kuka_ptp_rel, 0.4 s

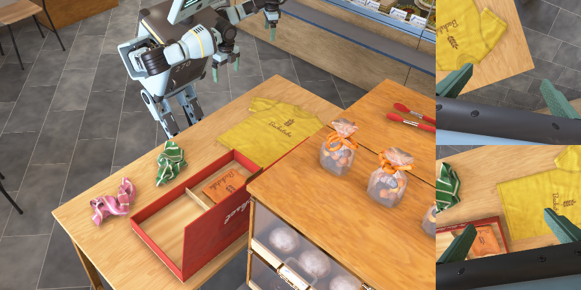R joints 143 22 -89 97 -62 98 -103, 428 -59 372, 0 0 -100, 0 100 0, 110. L joints 144 71 -81 123 122 -115 116, 328 331 378, 0 0 -100, -82 58 0, 110. Torso joints 434. Base. Camera 1555 -1126 1433, -54 48 -69, 68 73 -2

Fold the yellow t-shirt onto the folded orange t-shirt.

R: PTP_REL {A1 -0.06, A2 0.11, A3 -0.02, A4 -0.01, A5 -0.04, A6 0.00, A7 -0.12}
L: PTP_REL {A1 -0.02, A2 -0.19, A3 -0.03, A4 -0.07, A5 -0.02, A6 0.03, A7 0.09}
SET_base({forward 21.5, left 59.7, turn_left -0.01})
